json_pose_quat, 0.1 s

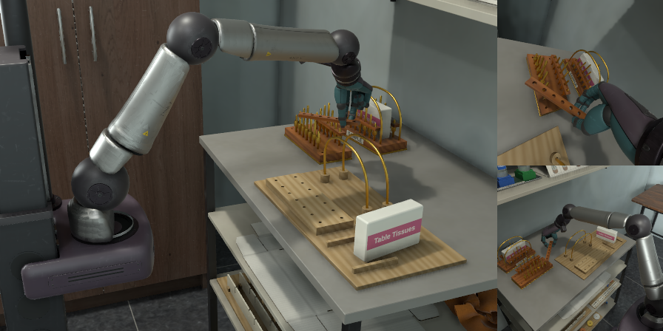R 669 107 125, -1 1 -100, 71 70 0, 14, tips 15 32 124, 23 61 125, 6 60 125, -10 43 56, -22 42 51. Base. Camera -50 -1226 668, 30 86 -41, 94 -33 0
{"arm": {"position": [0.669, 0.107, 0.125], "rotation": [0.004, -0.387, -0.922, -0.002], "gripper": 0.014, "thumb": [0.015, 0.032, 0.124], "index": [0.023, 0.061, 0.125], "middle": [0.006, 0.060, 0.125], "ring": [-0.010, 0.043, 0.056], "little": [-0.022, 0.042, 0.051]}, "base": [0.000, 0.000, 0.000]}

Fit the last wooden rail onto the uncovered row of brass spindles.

{"arm": {"position": [0.658, 0.139, 0.135], "rotation": [0.007, -0.489, -0.872, -0.005], "gripper": 0.000, "thumb": [0.016, 0.042, 0.121], "index": [0.023, 0.056, 0.123], "middle": [0.006, 0.055, 0.123], "little": [-0.021, 0.041, 0.052]}}
